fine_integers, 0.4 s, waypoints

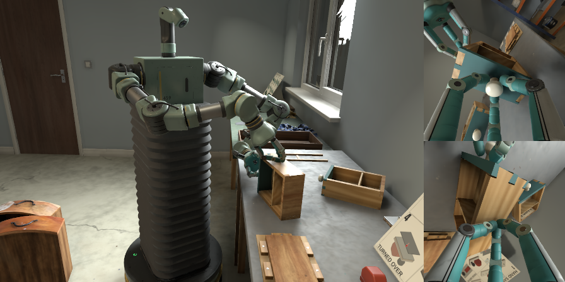R 582 189 990, 23 53 -82, 32 75 57, 0, tips 0 -2 143, 7 8 147, -6 8 147. L 481 213 901, 97 -22 0, -18 -80 -57, 23, tips 0 19 145, 17 -8 145, -18 -10 146. Base. Camera 1309 -466 1365, -84 45 -31, 47 88 1
58191,18916,99032,5812,28246,8887,0,0,-187,14326,681,794,14711,-618,809,14730,48103,21290,90066,-18777,8261,-20165,2335,0,1935,14452,1723,-785,14482,-1812,-1011,14577,0,0,0

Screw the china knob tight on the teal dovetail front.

58299,18854,98210,5854,28308,8705,1655,0,1520,13189,-2198,-1290,12285,2272,-1279,12206,47970,21413,90009,-19158,7924,-20397,2703,0,2130,14460,1921,-923,14493,-1893,-1131,14471,-16,2,-1
